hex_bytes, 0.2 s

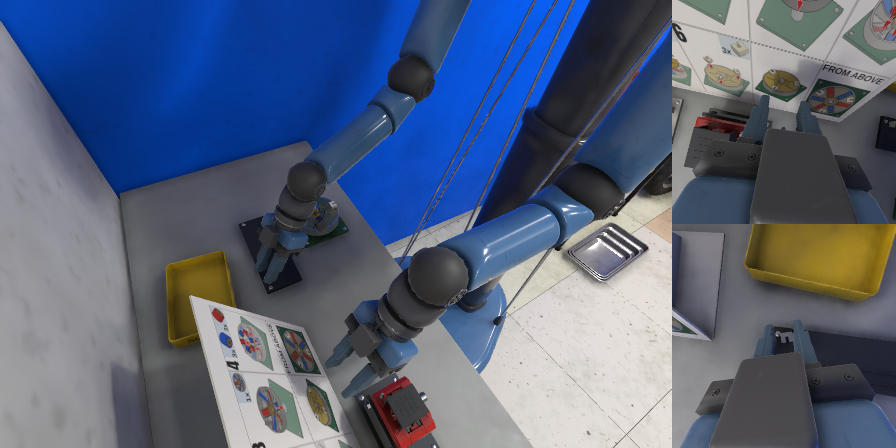R -144 628 403, -42 82 -40, -69 0 73, 26. L 19 555 168, -53 79 -32, -51 1 86, 40. Base. Camera 681, 1 76 65, 100 -1 0

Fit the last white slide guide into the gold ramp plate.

7C680085E800800800B8A80080080080080080093F800800800
